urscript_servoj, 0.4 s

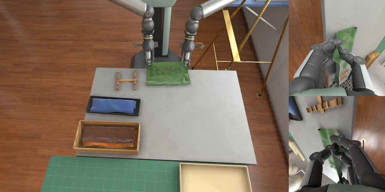R joints 114 15 -118 117 -63 -21 8, 551 -37 847, 53 5 -84, -84 0 -54, 0, tips 0 -4 144, 23 -7 143, 0 10 149, -23 -7 143. L joints 109 49 -117 128 -59 -28 -18, 544 190 836, 54 -8 -83, 84 -1 55, 0, tips 0 7 145, 23 4 143, 0 -8 149, -23 6 143. Torso joints 605. Base. Camera 1456 16 1870, -54 -6 -84, -5 100 -4
servoj([1.9952, 0.2671, -2.0574, 2.0454, -1.1029, -0.3648, 0.1458]) # right
rq_move(255) # right
set_thumb([0.000, -0.004, 0.144]) # right
set_index([0.023, -0.007, 0.143]) # right
set_middle([0.000, 0.010, 0.149]) # right
set_ring([-0.023, -0.007, 0.143]) # right
servoj([1.9091, 0.8520, -2.0411, 2.2348, -1.0312, -0.4940, -0.3200]) # left
rq_move(255) # left
set_thumb([0.000, 0.007, 0.145]) # left
set_index([0.023, 0.004, 0.143]) # left
set_middle([0.000, -0.008, 0.149]) # left
set_ring([-0.023, 0.006, 0.143]) # left
set_torso([0.605])
set_base([0.000, 0.000, 0.0000])

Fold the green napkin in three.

servoj([1.9973, 0.2929, -2.0265, 1.9159, -1.0836, -0.1846, 0.0090]) # right
rq_move(254) # right
set_thumb([0.000, 0.011, 0.136]) # right
set_index([0.023, -0.007, 0.142]) # right
set_middle([0.000, -0.008, 0.142]) # right
set_ring([-0.023, -0.008, 0.143]) # right
servoj([1.9236, 0.8550, -2.0066, 2.1201, -1.0337, -0.2906, -0.3919]) # left
set_thumb([0.000, -0.009, 0.136]) # left
set_index([0.023, 0.005, 0.142]) # left
set_middle([0.000, 0.009, 0.142]) # left
set_base([0.000, 0.000, 0.0005])
